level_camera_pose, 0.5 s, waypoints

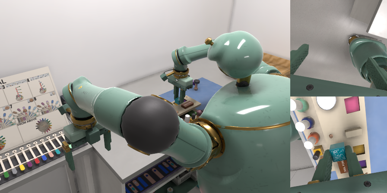R 157 608 990, 1 100 0, -62 0 79, 26. L -161 528 541, 0 100 0, 75 0 66, 110. Base. Camera 745, 0 52 86, 100 0 0
R539652497501600500438500579026 L460632385500600500575500566110 B500500500

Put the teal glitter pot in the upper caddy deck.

R512653490499600501439499579000
